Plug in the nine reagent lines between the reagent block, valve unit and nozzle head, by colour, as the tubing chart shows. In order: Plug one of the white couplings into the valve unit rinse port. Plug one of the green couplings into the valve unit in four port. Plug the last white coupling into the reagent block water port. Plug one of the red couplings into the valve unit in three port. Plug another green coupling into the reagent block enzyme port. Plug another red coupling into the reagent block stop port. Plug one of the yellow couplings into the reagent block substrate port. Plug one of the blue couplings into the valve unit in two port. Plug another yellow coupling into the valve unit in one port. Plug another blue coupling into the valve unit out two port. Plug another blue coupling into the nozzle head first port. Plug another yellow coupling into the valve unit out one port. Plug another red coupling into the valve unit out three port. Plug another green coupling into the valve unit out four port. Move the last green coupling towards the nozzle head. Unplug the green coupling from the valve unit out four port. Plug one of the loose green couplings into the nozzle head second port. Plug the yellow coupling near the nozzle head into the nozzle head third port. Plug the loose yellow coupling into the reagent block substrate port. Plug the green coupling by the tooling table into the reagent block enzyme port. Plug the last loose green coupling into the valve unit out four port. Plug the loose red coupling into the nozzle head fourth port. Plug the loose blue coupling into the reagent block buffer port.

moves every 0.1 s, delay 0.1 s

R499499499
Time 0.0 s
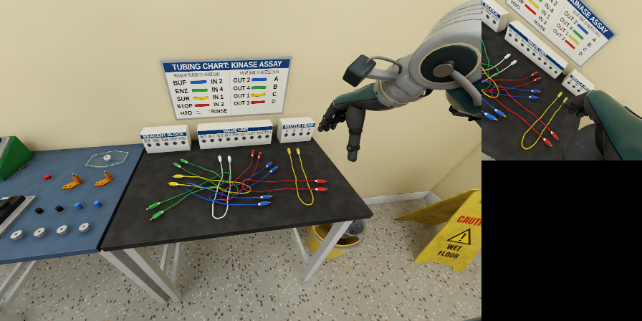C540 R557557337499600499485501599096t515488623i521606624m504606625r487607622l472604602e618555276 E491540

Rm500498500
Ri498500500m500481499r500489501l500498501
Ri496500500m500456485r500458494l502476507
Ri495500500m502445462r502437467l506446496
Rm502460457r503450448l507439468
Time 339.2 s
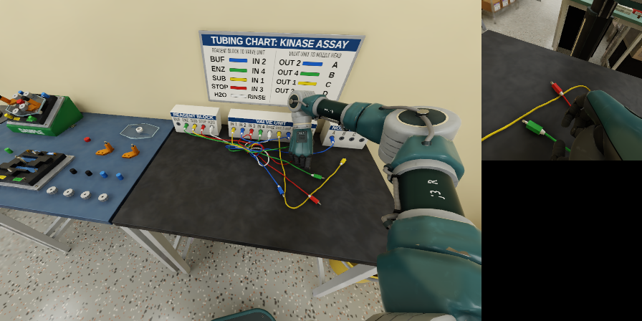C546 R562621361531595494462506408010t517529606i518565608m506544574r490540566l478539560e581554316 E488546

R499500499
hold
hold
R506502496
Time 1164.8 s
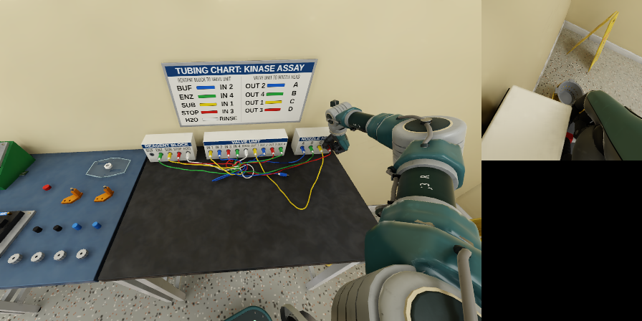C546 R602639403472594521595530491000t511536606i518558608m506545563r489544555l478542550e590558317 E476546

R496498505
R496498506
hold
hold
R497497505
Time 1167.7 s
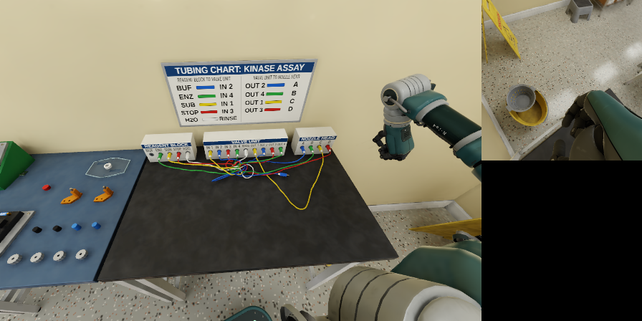C546 R625603357508589544538539416009t517530606i517565608m506543574r490540566l479539560e618563276 E476546

R523508448502539499500e509502466
R521512453502535498500e507497470
R516512465502527499500e505494476
R510510476501518499500e503493485
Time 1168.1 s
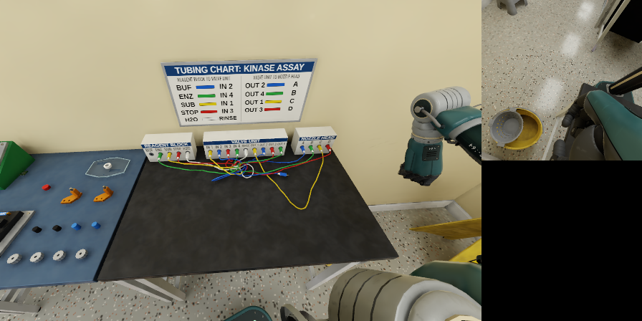C546 R635607337532587537490542410009t517530606i517565608m506543574r490540566l479539560e621563262 E476546

R504505488500509499500e501496495
R500501496500503500500e500498500
hold
hold
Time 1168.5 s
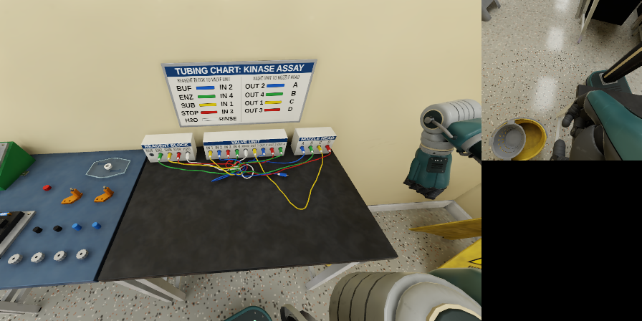C546 R637609332537587533480543412009t517530606i517565608m506543574r490540566l479539560e622562260 E476546

hold
hold
R499499500
R499499501
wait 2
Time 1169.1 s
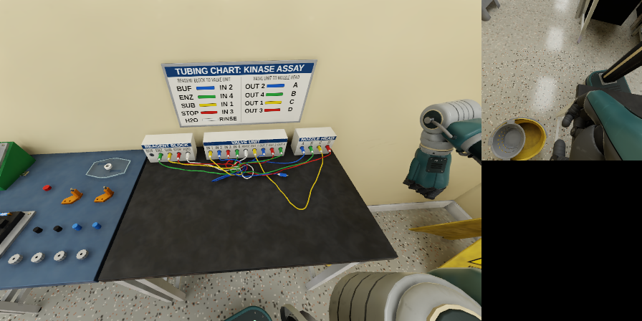C546 R637609333536587534480543412009t517530606i517565608m506543574r490540566l479539560e621562260 E476546

hold
R499502499e500501501
R499508499e500507501
R499516499e500513501
R499521499e500516501
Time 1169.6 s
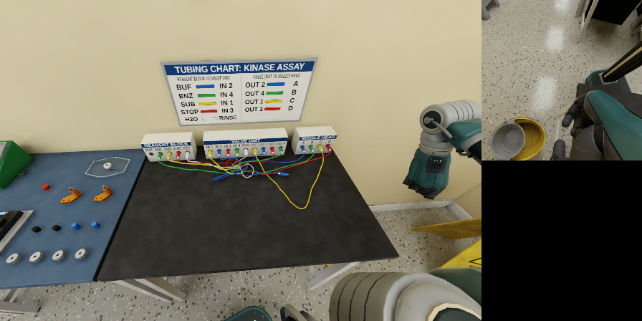C546 R637610333536587534480543412009t517530606i517565608m506543574r490540566l479539560e622562260 E476546

R499520499e500517501
R499518499e500517502
R499517499e500519502
R499520499e500521502
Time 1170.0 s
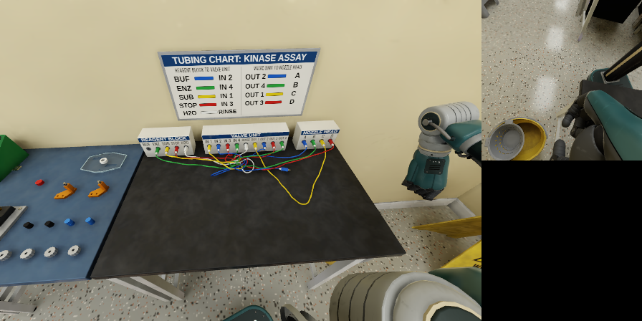C546 R637610332537587534480543412009t517530606i517565608m506543574r490540566l479539560e622561260 E476546

R499520499e500523502
R499516500e500523502
R499508500e500514501
R499501499e500505502
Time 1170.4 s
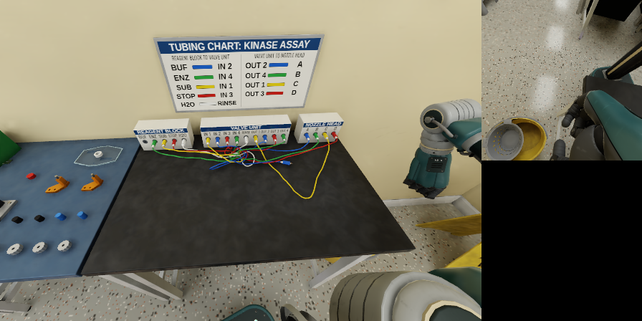C546 R637608333537587534480543412009t517530606i517565608m506543574r490540566l479539560e622561260 E476546

Re500499501
hold
hold
hold
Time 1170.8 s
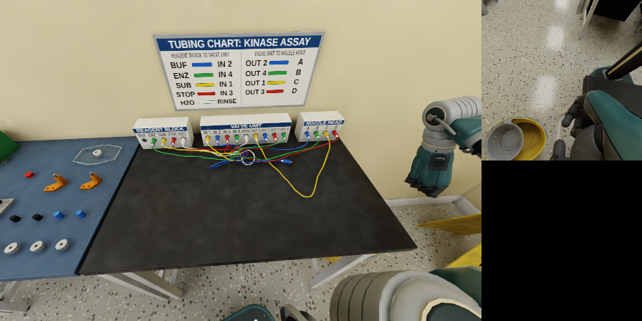C546 R637607332537587534480543412009t517530606i517565608m506543574r490540566l479539560e622560260 E476546

B501502505
B504506516
B508511530
B511515543
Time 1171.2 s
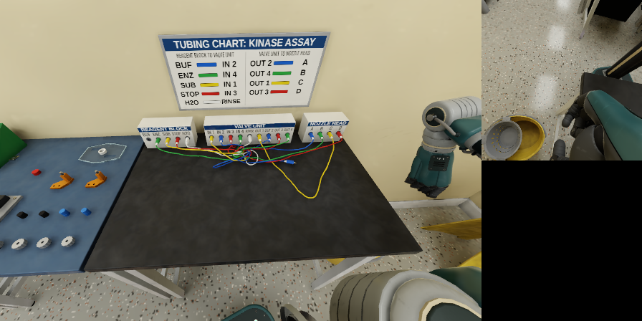C546 R637608333536587534480543412009t517530606i517565608m506543574r490540566l479539560e621560260 E476546

B514519555
R498500501 B516522564
B517525571
B518526575
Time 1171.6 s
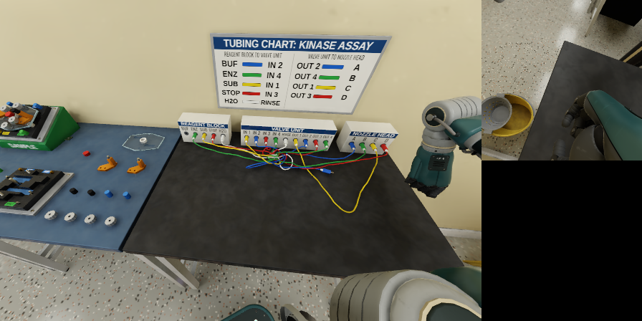C546 R637608332536587534480543412009t517530606i517565608m506543574r490540566l479539560e621560260 E476546

B519527577
B518527576
B517526572
B516524567
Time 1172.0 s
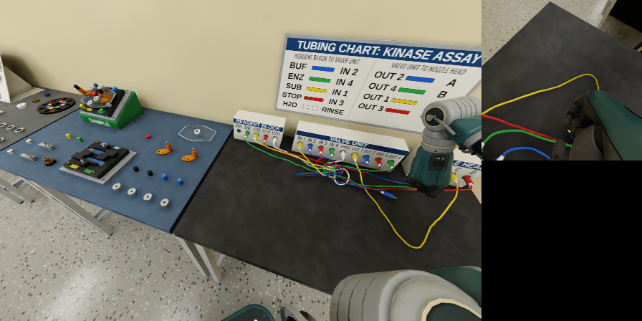C546 R637608332537587533480542412009t517530606i517565608m506543574r490540566l479539560e622560260 E476546

B515521559
B512517549
B509512537
B506508524
